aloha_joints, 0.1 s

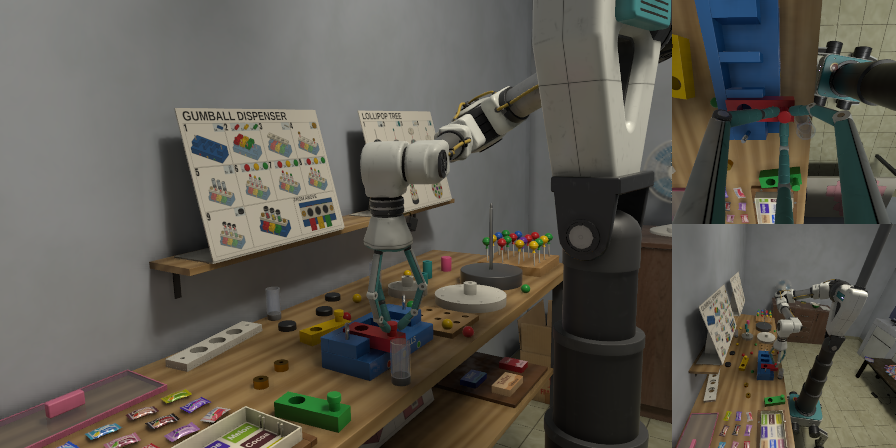R joints 69 15 -107 122 60 -85 -47, 337 74 890, 2 -4 -100, -93 36 -3, 16, tips 0 -14 198, 13 8 198, -12 8 198. Torso joints 496. Base. Camera -308 808 1235, 72 -68 -16, -69 -72 -4
[1.207, 0.266, -1.872, 2.131, 1.052, -1.491, -0.818, 0.09, 0.000, -0.014, 0.198, 0.013, 0.008, 0.198, -0.012, 0.008, 0.198, 0.496, 0.000, 0.000, 0.000]

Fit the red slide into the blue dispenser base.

[1.191, 0.293, -1.880, 2.132, 1.022, -1.451, -0.842, 0.01, 0.000, -0.002, 0.194, -0.003, -0.002, 0.192, 0.003, -0.002, 0.192, 0.496, 0.000, 0.000, 0.000]
